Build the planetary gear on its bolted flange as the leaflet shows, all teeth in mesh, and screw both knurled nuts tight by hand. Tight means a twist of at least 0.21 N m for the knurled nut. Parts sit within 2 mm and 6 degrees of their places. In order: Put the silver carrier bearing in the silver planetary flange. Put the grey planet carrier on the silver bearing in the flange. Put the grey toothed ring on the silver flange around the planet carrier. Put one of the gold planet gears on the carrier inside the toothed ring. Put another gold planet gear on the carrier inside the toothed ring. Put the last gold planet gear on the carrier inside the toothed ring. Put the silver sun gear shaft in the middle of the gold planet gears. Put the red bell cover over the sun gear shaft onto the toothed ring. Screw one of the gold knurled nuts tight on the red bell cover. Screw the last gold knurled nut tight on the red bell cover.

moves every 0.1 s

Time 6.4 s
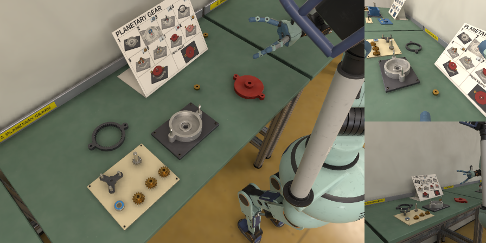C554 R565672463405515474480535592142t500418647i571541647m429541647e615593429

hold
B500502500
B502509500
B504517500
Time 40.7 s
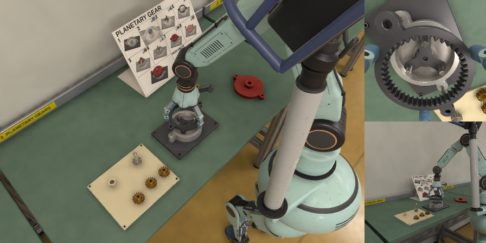C554 R499716415499600500475500403122t500430647i559534647m440534647e558592396

hold
hold
R500499500
R500505499
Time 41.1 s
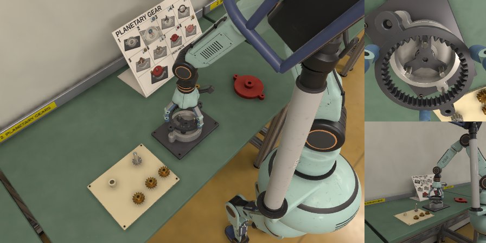C554 R499717415499600500475500403122t500430647i560534647m441534647e557592396

R500511499
R500515500
R500515500
R500513500
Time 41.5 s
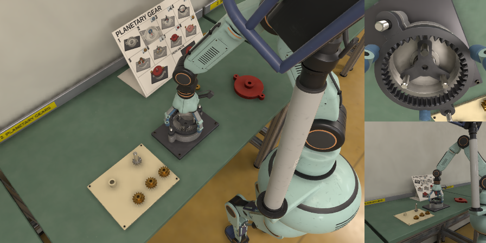C554 R499724415499600500475500403122t500430647i560533647m441534647e553595398

R500509500
R500504500
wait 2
R500500500t500513501i481491501m519490501
R500499500t500504501i493497501m506497501
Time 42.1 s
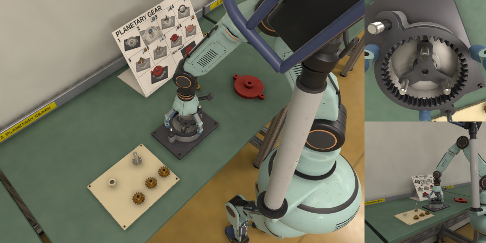C554 R499727415499600500475500403122t500430647i560534647m440534647e551596399

R500498500t500499500i501500500m499501500
R500497500t500497500i503501500m497502500
R500492500t500495500i504502500m496502500
R500488499t500494500i506504500m494503500
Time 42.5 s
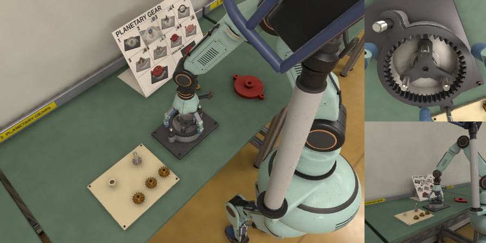C554 R499724415499600500475500403132t500425647i564536647m436536647e552595398

R500483499t500496500i504503500m496503500
R501481500t500499500
R501487500
hold
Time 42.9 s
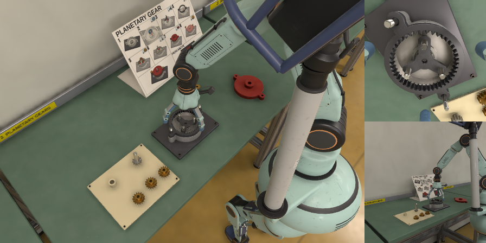C554 R499718415499600500475500403139t500422647i567538647m433539647e557592397

hold
hold
R500494498504499512500t500512500i489495500m510494500
R498489494508497525500
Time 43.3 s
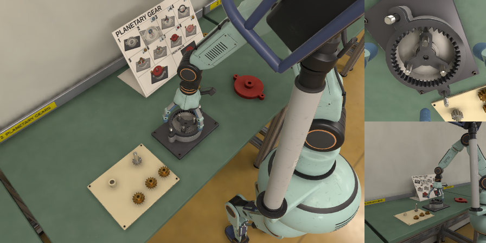C554 R498717415487599504476500403125t500430647i561535647m439535647e560591396

R494486483509493530500t500510500i490495500m509495500
R486488473508489529500t500505500i490494500m509495500
R478492462506485523500t500504500i490494500m510494500
R476496454505482516500t500505500i490494500m510494500
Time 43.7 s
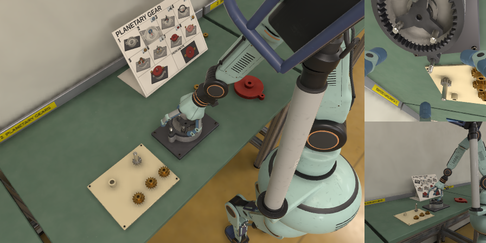C554 R491712402451587507493504400101t500438647i549528647m450529647e570585390

R476501449503480508500t500507499i490494500m510494500
R477505446503479501500t500508500i490494500m510494500
R479510445502478493500t500508500i490494500m510494500
R482514448503479485500t500509500i490494500m510494500
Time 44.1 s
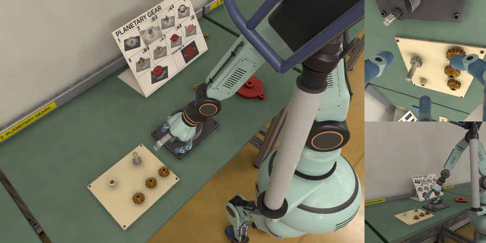C554 R482715381453588496524508403076t500448647i537521647m462522647e563587386

R486519456505482477500t500508500i490494500m511494500
R490522466506485472500t500511500i489494500m511494500
R494521480506489472500t500512500i489494500m511494500
R496517493504494476500t500512500i490494500m511494500
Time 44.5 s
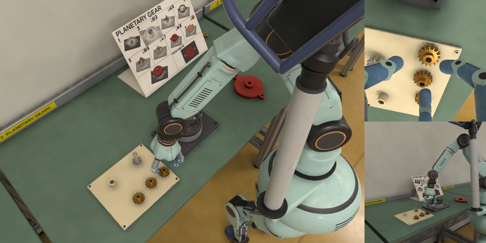C554 R480724368491600499544503410047t500462647i524514647m475514647e546596380

R499510499502498486500t500513500i495497500m505497500
R500504500501499495500t500513500i496497500m505497500
Rt500502499i497498499m504498499
Rt500506498i490494496m510494496
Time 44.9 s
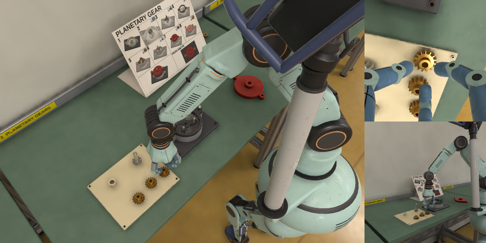C554 R480725368499600500546500411030t500472646i518510646m482511647e540600378

R499502500t500504499i497498499m504498499
R499512500t500510497i491495496m509495496
R500522500t500502501i504503502m495503502
R500521500t500501500i499500500m500500499
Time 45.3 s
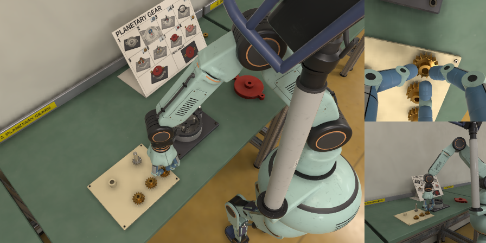C554 R480732368500600500546500411019t500479645i514508645m486508645e537602378

R500514500t500498502i506504503m494504503
Rm496502501
R500502500i504502502
Ri502501500
Ri502501500
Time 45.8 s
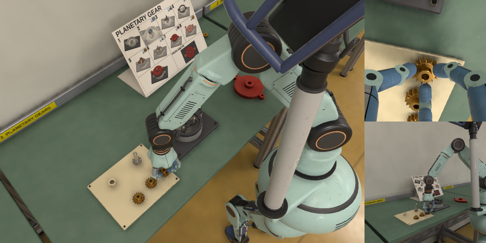C554 R480734368499600500546500411026t500478647i517510646m482511646e535604378

Rt500505500i497498500m503498500
hold
R500500500t500505500m503498501
Rt500500499i496498500m504498500
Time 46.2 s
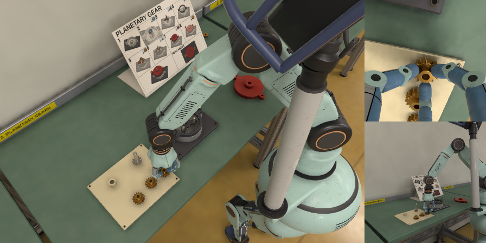C554 R480734369499600500546501411020t500482647i515509647m485509647e535604378

Rt500500499i501500500m504498500
Rt500501500i500499500m501500500
Rt500506498i494497497m506497497
Rt500510496i488494494m511494494
Rt500512495i485492492m514492492
R500499500500501500500t500510495m514492492
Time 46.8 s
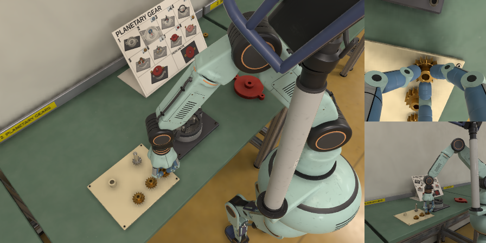C554 R480734368499600500546500411015t500485646i514508646m487507646e535604378

R500494500500502500500t500506497i491494495m510495495
R500486501500505500500
R501477504500510500500
R503470508500515500500i490495495
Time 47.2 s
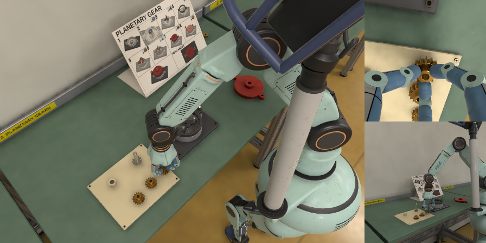C554 R480728369499600500538500408015t500484646i514507646m487507646e538601379

R506464519500519500500t500508496i489495494m511494494
R508462530500521500500t500509496i487494493m512494493
R511465540500523500500t500510495i486493492m514493492
R513472546500524500500
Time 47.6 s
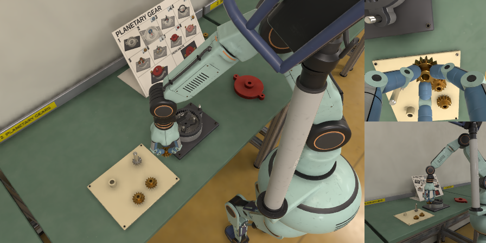C554 R483713381499600500508500400015t500485646i514508646m487507646e550594384

R513479549500524499500
R513484551500524499500i486493493
R514489552501524500500
R514495552501523500500
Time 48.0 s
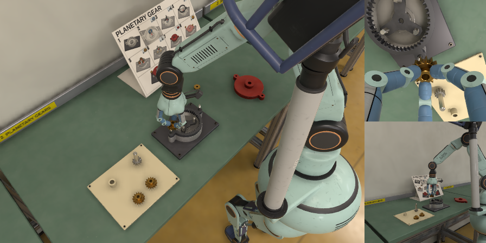C554 R489706403499600500472500404014t500485646i514508646m487507646e558590391

R513504549500521500500
R511513542500519500500
R507519527501515499500
R504520513501511499500
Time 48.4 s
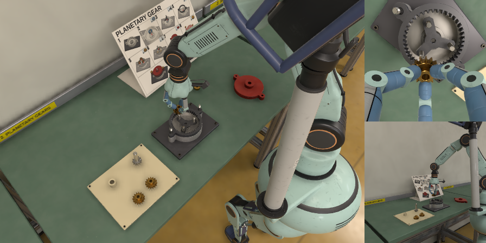C554 R493710420499600500446500416014t500485646i514508646m487507646e557592397

R501514503
hold
R500500500
hold
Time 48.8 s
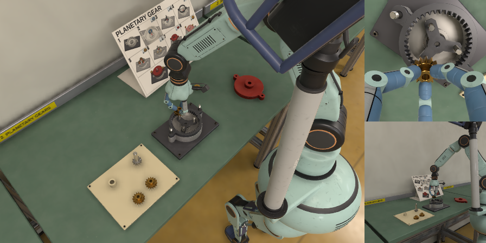C554 R493714421500600501443500418014t500485646i514508646m487507646e555594398

R500500500500501500500
R500505500498502500500
R500509501497503499500
R499509502498503499500
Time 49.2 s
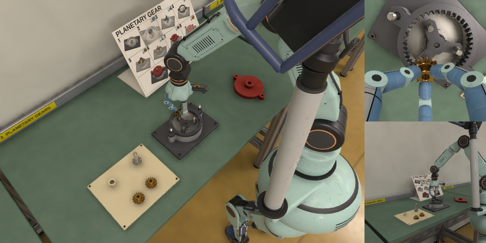C554 R493716421500600498441499420014t500485646i514508646m487507646e554595399

R500507501
R500506500
R501506499
R500507499
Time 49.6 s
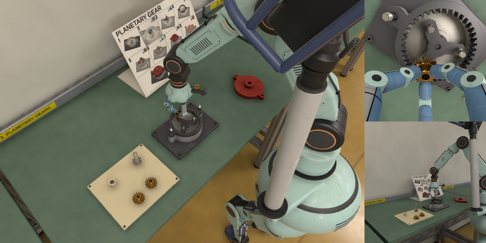C554 R493719422501600498439499420015t500485646i514508646m487507646e552596400

R500507500
R500507500
R500507500
R500506500t500509496i485493492m514494493
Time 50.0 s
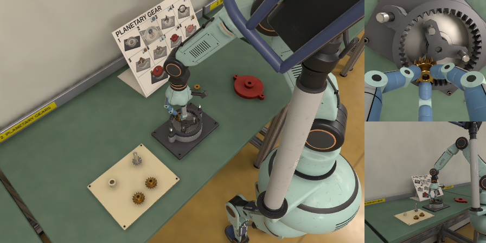C554 R493722422501600498439499420014t500485646i514508646m487507646e550598401

R500504501
hold
R500500500
hold
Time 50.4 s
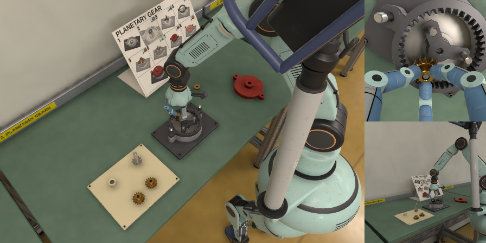C554 R493723422501600498439499420015t500485646i514508646m487508646e549598401

hold
Rt500505498i492496496m507496496
R500499500t500501500i500499500m501500500
R500498500t500498500i502501500m498501500
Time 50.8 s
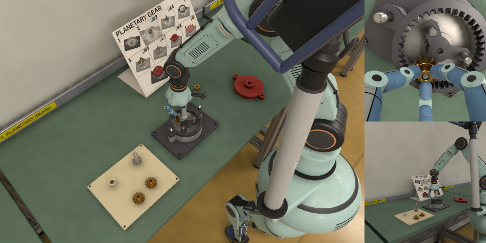C554 R493723422501600498439499420016t500484646i514508646m486508646e549598401

R500496500500500501500t500496500i503502500m497502500
R500490500502500505500
R501484499504500510500m497502500
R501481496508499519500t500499500i502501500
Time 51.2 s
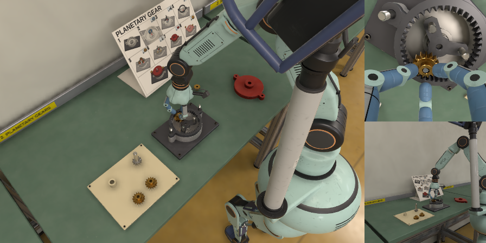C554 R493719422493600501440496420023t500481646i517510646m483510646e554594399

R498481492511497526500t500499500m498501500
R491482482511494530500t500498500
R484485473510491530500
R480490465508489526500
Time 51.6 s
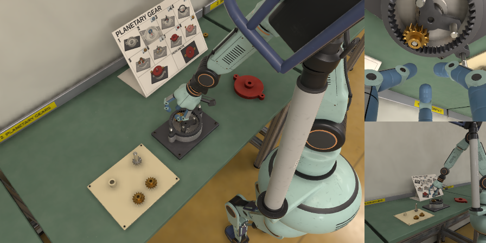C554 R488712415453587512451485414027t500479646i519510646m482511646e567587393

R477495458507487522500
R476500453505485516500
R477504452503483510500
R478506450502482504500
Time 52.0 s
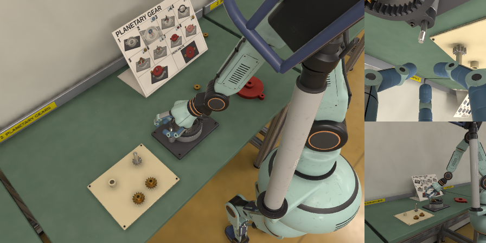C554 R478710396431572506474483405027t500478646i519510646m482511646e562588390

R481508451502482498500
R483510450503482492500
R485512451504482487500
R487514452505482480500
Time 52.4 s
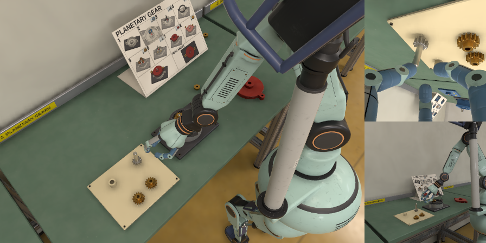C554 R471714374439579492498489401027t500478646i519510646m482511646e555591384

R489515456506483475500
R491515466507487471500
R494516474509490469500
R496515485508493472500
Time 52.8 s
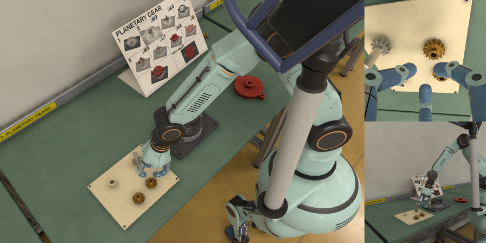C554 R469721360477597494515498401027t500478646i519510646m482511646e542598377

R498514494506496477500
R500509499504498486500
hold
hold
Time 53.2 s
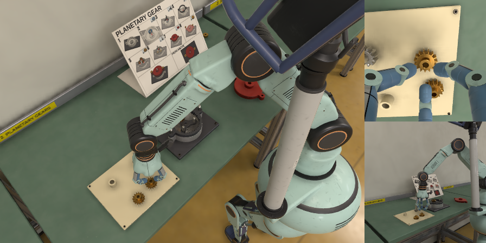C554 R469725358499600500519501402027t500478646i519510646m482511646e533605373

R500500500
R499502500
R499513499
R499523499
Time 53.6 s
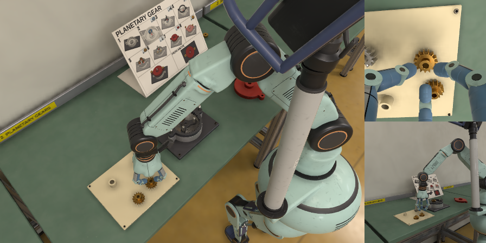C554 R469727358499600500519500402027t500478646i519510646m482511646e532606373

R500521499
R500513500
R500506500
R500502500
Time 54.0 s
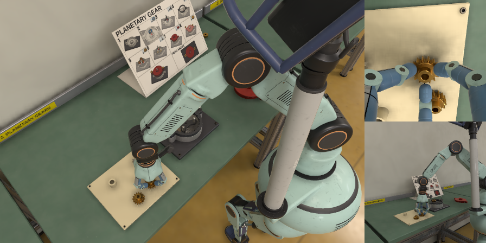C554 R469734358499600500519500402027t500478646i519510646m482511646e529609372

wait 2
Rt500504500i496498500m504498500
hold
Rt500504500m504497500
Rt500504500i496498500m504497500
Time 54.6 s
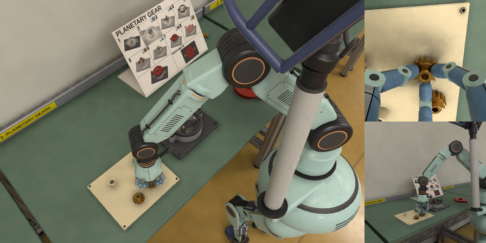C554 R469734358499600500519500402019t500482646i515509646m485509646e529609372

Rt500502500m504497500
Rt500499500i500501500m501500500
Rt500504498i495497497m505497497
Rt500509496i489494494m510494494
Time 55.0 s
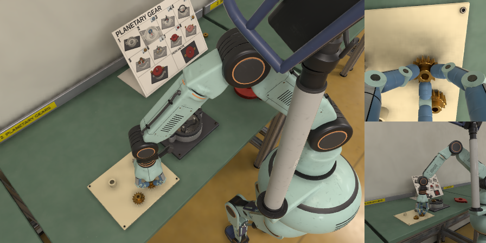C554 R469734358499600500519500402016t500483646i514508646m487508646e529609372

Rt500510495i488493493m512493493
Rt500507497i491495496m509495495
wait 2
R500494500500502500500t500507497i491494495
R501487501500505500500t500508497m510494495
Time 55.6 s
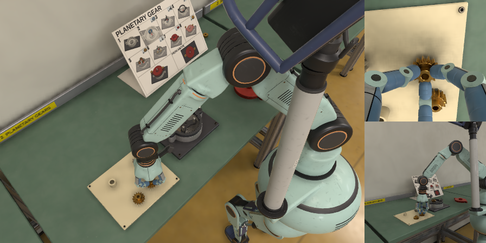C554 R469732358499600500517500401015t500484646i514508646m487507646e529609372

R503479505500510500500i490494495
R506472511500515500500t500508496
R512468521500518500500t500509496i489493494m511493494
R519468531500521500500t500510495i487492493m512493493
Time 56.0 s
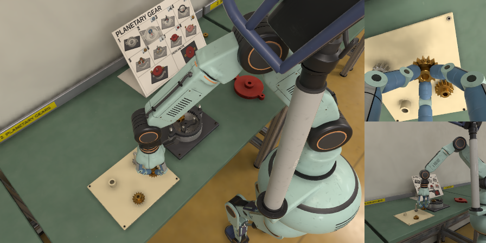C554 R473720365499600501494500400015t500484646i514508646m488507646e537602376

R523473538500522500500
R525476542500523499500t500510495
R525481543500524499500
R526484545500524500500
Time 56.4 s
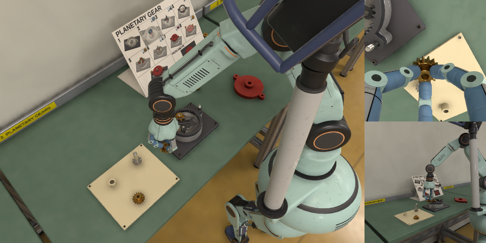C554 R483711383499600500460500409014t500484646i513508646m488507646e550594384

R527488545500523500500
R527492545500522499500
R526498543501521499500
R523504539501519499500
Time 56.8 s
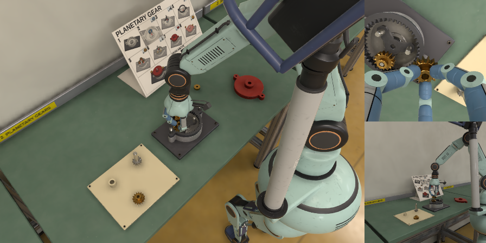C554 R494709402499600501433500426014t500484646i513508646m488507646e560589390

R515512526501515500500
R507517513500510500500
R502513504500505499500
hold
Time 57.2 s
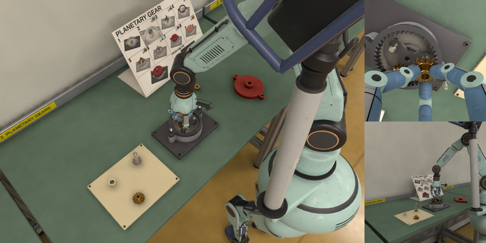C554 R497714407499600500423500436014t500484646i513508646m488507646e559590393

R501500500501500500500
hold
hold
R498505500
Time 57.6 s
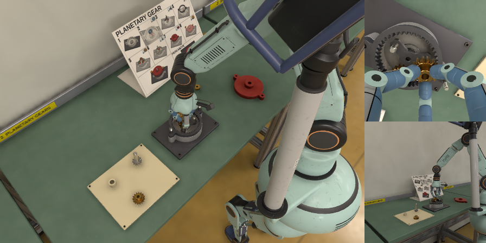C554 R497714407499600501424500436014t500484646i513508646m488507646e559590393

R498511500499499499500
R498511500i488491492
R499508500
R500506500
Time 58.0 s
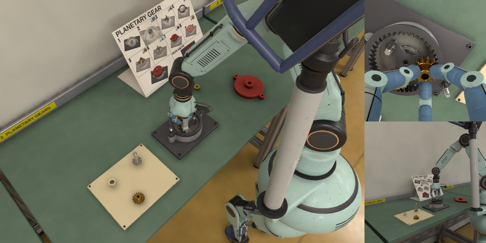C554 R497719407500600500424500435014t500484646i514507646m488507646e555592394

R501506500
R500506500
R500507500
R500507500
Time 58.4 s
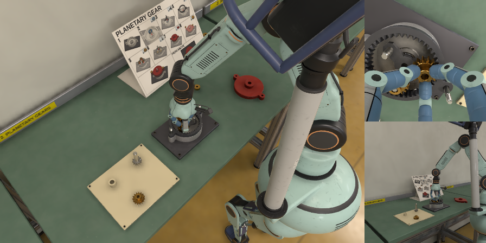C554 R497722407500600500424500435014t500484646i513507646m488507646e553594394

R500507500
R500506500
R500504500
hold
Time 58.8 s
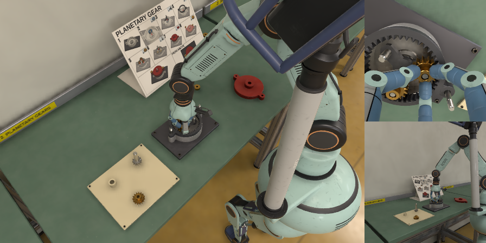C554 R497724408500600500424500435014t500484646i514507646m488507646e552595395

hold
Rt500508496i491494495m509494495
Rt500503499i497498499m503498499
R500499500t500499500i501500500m499501500
R500497500500500501500t500497500i503501500m497502500
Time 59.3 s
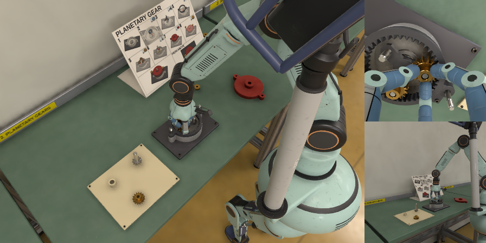C554 R497723408500600500424500435018t500482646i515508646m486508646e552595395

R500491499501500504500t500497500i503501500
R501485499502500509500
R501482498504500518500i501501500m497501500
R499482496505499527500t500499500i501501500m497501500
